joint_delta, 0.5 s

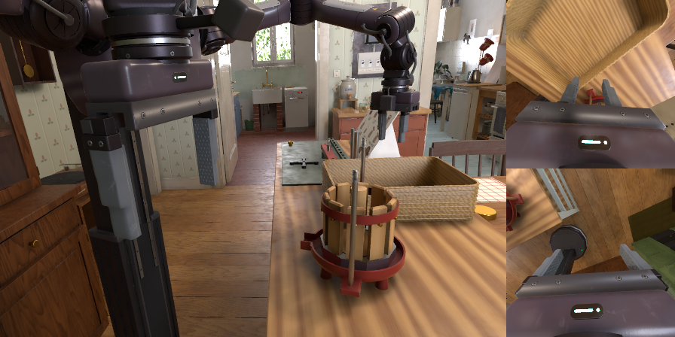R joints -17 122 15 122 -69 24 135, 393 -350 336, 0 0 -100, 0 -100 0, 110. L joints 110 44 -128 76 -69 19 6, 564 350 242, 0 0 -100, 90 -43 0, 44. Torso joints 916. Base. Camera 584 -566 447, -42 85 -31, 91 42 -6

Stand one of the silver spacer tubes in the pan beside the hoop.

R499502501499500502500500 L525670472476474467306500 B500500500
